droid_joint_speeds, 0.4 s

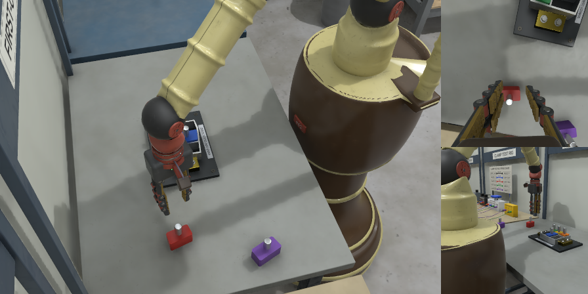R joints -14 30 27 76 -1 48 102, 669 162 943, -1 -1 -100, -100 -4 1, 44. Torso joints 263. Camera 847 754 1866, -29 -57 -77, -90 44 0

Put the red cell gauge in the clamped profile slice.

[-0.11, 0.19, -0.03, -0.17, 0.00, 0.01, 0.11, 0.67, 0.000]
